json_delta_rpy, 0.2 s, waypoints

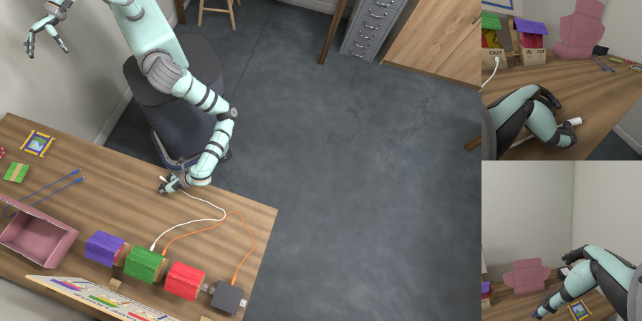R 355 69 442, 20 75 -63, 96 -4 26, 81, tips 13 -10 103, 18 89 104, 3 90 105. L 224 467 20, 29 -71 -64, -88 -45 11, 17, tips 14 -19 90, 14 -60 91, 5 -37 62. Base. Camera 134 970 1210, -18 -34 -92, -89 46 0

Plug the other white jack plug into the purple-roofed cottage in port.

{"right": {"position": {"x": 0.0, "y": -0.2, "z": 0.1}, "rotation": {"roll": 0.1, "pitch": -0.1, "yaw": 0.0}}, "left": {"position": {"x": 6.6, "y": -16.2, "z": -18.4}, "rotation": {"roll": 0.0, "pitch": 0.1, "yaw": -0.9}, "thumb": {"thumb_x": -0.9, "thumb_y": 0.2, "thumb_z": -0.2}, "index": {"index_x": -0.6, "index_y": -0.5, "index_z": -0.3}, "middle": {"middle_x": 0.0, "middle_y": 0.0, "middle_z": -0.1}}}
